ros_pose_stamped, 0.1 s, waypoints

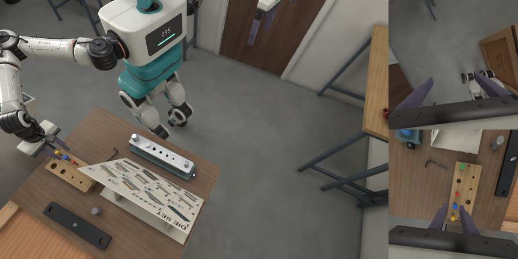R 74 -597 110, 0 1 -100, 24 -97 -1, 38. L 407 330 346, 0 0 -100, 0 -100 0, 128. Base. Camera 686 -488 910, -28 38 -88, 76 64 4
right_pose: {position: {x: 0.0737, y: -0.5967, z: 0.1104}, orientation: {x: -0.993, y: -0.120, z: 0.000, w: 0.003}}
right_gripper: {position: 0.0379}
left_pose: {position: {x: 0.4068, y: 0.3300, z: 0.3456}, orientation: {x: 1.000, y: 0.000, z: 0.000, w: 0.000}}
left_gripper: {position: 0.1280}
base: {forward: 0.0000, left: 0.0000, turn_left: 0.000}

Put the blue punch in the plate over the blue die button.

right_pose: {position: {x: 0.0653, y: -0.6065, z: 0.0967}, orientation: {x: -0.994, y: -0.111, z: 0.002, w: 0.000}}
left_pose: {position: {x: 0.4069, y: 0.3300, z: 0.3457}, orientation: {x: 1.000, y: 0.000, z: 0.000, w: 0.000}}
